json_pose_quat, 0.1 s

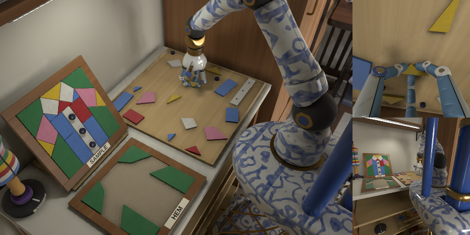R 525 -74 20, 0 -1 -100, 100 -9 0, 21, tips 0 -18 145, 17 9 145, -17 10 146. Base. Camera -59 680 845, 46 -51 -73, -75 -66 -1
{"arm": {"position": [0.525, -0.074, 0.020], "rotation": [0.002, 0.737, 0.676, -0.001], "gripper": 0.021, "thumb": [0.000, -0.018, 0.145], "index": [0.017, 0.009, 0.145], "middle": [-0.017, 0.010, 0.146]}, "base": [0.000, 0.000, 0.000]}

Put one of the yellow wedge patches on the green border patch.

{"arm": {"position": [0.525, -0.074, 0.024], "gripper": 0.006, "thumb": [0.000, -0.012, 0.144], "index": [0.010, 0.006, 0.142], "middle": [-0.009, 0.005, 0.143]}}
